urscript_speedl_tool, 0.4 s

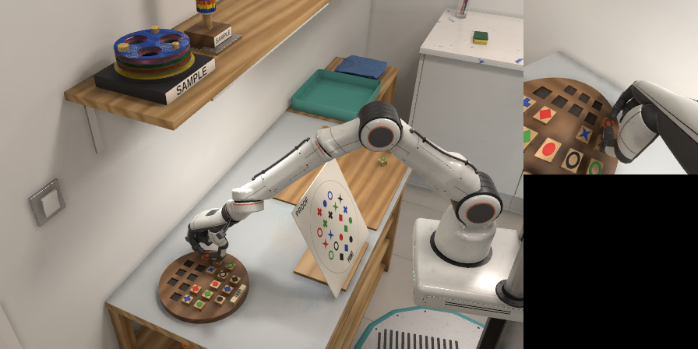R -193 1179 1153, -5 100 -6, -86 -1 51, 9, tips 25 43 155, 25 84 157, 9 62 97, -14 58 87, -31 57 78. Base. Camera 1971, -1 60 80, 100 2 0

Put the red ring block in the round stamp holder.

speedl(in_tool([0.000, 0.002, -0.007, 0.00, 0.00, 0.00]), a=5)
rq_move(229)
set_thumb([-0.001, -0.016, 0.000])
set_index([-0.002, 0.020, 0.000])
set_middle([0.000, 0.000, 0.004])
set_ring([0.000, 0.000, 0.004])
set_little([-0.001, 0.000, 0.003])
set_base([0.000, 0.000, 0.000])
